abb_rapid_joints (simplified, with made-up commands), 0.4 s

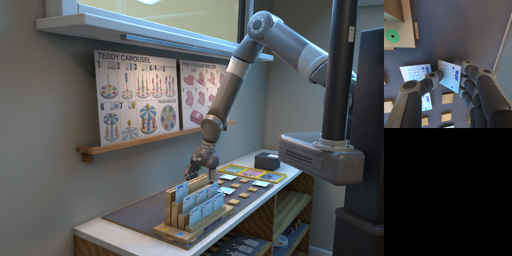R joints -19 49 10 109 -27 14 6, 547 270 43, 15 13 -98, 76 61 20, 18, tips 0 -22 176, 30 17 178, 0 20 178, -30 19 178. Torso joints 801. Base. Camera -671 697 478, 94 -30 -14, -30 -95 3
MoveAbsJ [-19.4,49.2,10.0,109.1,-27.0,13.9,5.5], v10, fine, tool0;
g_MoveTo 18.1;
Set_thumb [0.0,-21.6,175.7];
Set_index [30.3,17.3,178.3];
Set_middle [0.0,19.8,177.9];
Set_ring [-30.3,19.3,178.0];
Set_torso [801.5];
Set_base [0.0,0.0,0.0];

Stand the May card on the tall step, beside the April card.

MoveAbsJ [-18.0,46.4,11.5,110.7,-27.3,18.0,3.5], v80, fine, tool0;
g_MoveTo 5.8;
Set_thumb [0.0,-15.8,175.7];
Set_index [30.3,12.5,178.3];
Set_middle [0.0,14.2,177.9];
Set_ring [-30.3,13.3,178.1];
